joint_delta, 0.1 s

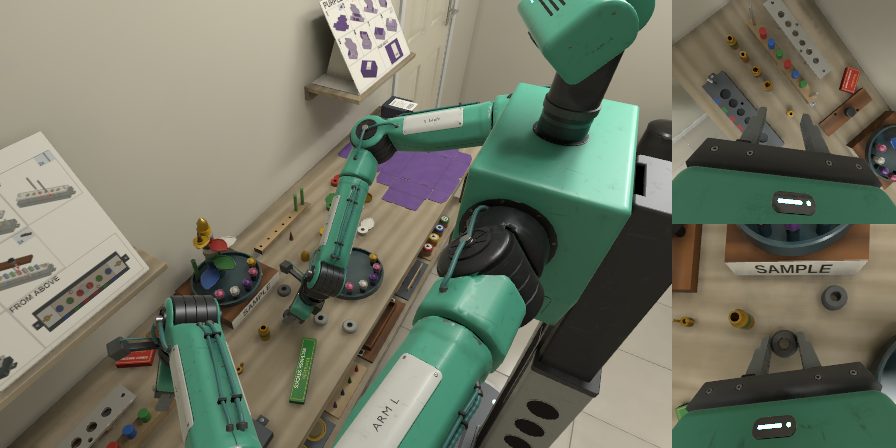R joints 73 -7 -122 84 39 -63 -73, 509 152 40, 49 10 -87, 19 -98 -1, 38. L joints 51 83 -64 117 55 -75 -99, 514 515 254, 33 27 -90, 65 -76 1, 51. Torso joints 784. Base. Camera 72 670 975, 37 -64 -67, -87 -49 0

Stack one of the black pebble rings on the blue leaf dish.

R534538514595503451533490 L500500500501500500501500 B500500500
